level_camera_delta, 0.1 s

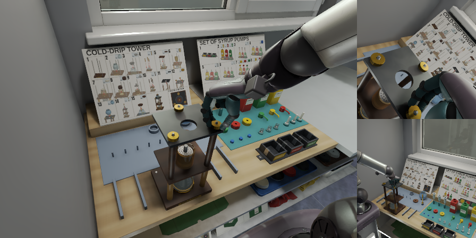R 110 297 359, 0 100 0, -75 0 67, 15, tips 11 31 123, 24 61 124, 5 62 125, -10 42 57, -22 42 51. Base. Camera 1383, 4 63 78, 100 -6 0

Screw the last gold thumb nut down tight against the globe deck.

R500499500500504500485t509522492i497491497m500490496r500502499l501499500 B500500500
